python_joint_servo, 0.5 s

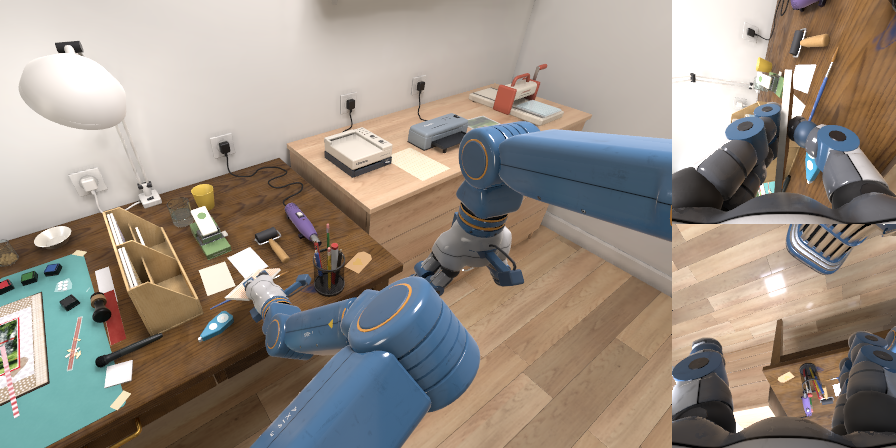R joints -12 27 8 91 -24 71 -85, 478 -100 326, 0 0 -100, -41 91 0, 115, tips 0 -72 116, 15 70 117, -15 70 117. L joints -46 82 -62 116 37 -34 55, 576 279 138, 75 56 -35, -3 -50 -87, 1, tips 0 13 115, 16 -9 120, -15 -11 120. Torso joints 152. Camera 65 16 749, 77 15 -62, 19 -98 0
right.servo_j([-0.205, 0.467, 0.142, 1.592, -0.421, 1.238, -1.492])
right.gripper.move(0.115)
right.move_thumb(0.000, -0.072, 0.116)
right.move_index(0.015, 0.070, 0.117)
right.move_middle(-0.015, 0.070, 0.117)
left.servo_j([-0.797, 1.437, -1.085, 2.022, 0.647, -0.598, 0.965])
left.gripper.move(0.001)
left.move_thumb(0.000, 0.013, 0.115)
left.move_index(0.016, -0.009, 0.120)
left.move_middle(-0.015, -0.011, 0.120)
torso.move(0.152)

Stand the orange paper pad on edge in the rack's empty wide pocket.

right.servo_j([-0.206, 0.468, 0.142, 1.592, -0.421, 1.238, -1.491])
left.servo_j([-0.711, 1.294, -1.153, 1.877, 0.763, -0.291, 0.963])
left.gripper.move(0.000)
left.move_thumb(0.000, 0.006, 0.111)
left.move_index(0.015, -0.005, 0.117)
left.move_middle(-0.015, -0.004, 0.117)
